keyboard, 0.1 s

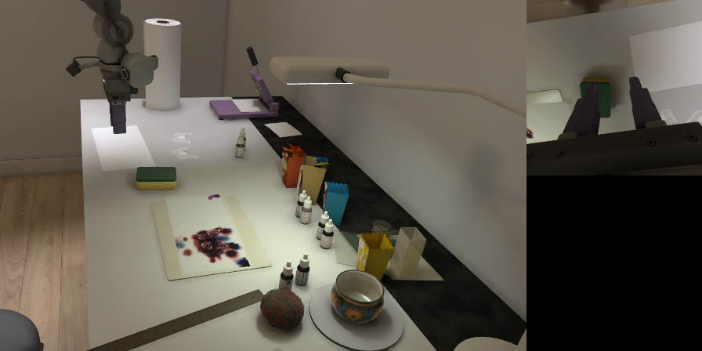R -300 450 1034, 0 100 0, -38 0 92, 38. Camera 591, 5 47 88, 99 -10 0

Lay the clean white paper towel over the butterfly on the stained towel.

> a6 f9 w14 x3
